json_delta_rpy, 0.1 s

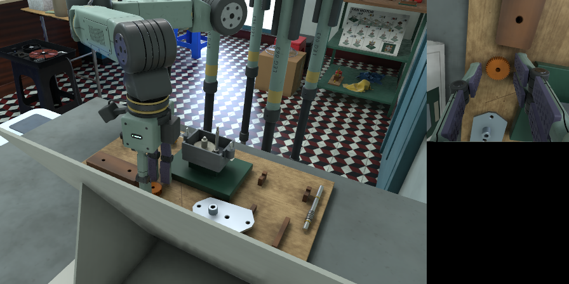R 688 276 36, 0 0 -100, -90 -44 0, 42. Camera 967 666 437, -62 -56 -55, -69 72 5

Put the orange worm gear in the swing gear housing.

{"arm": {"grip": 0.02}}
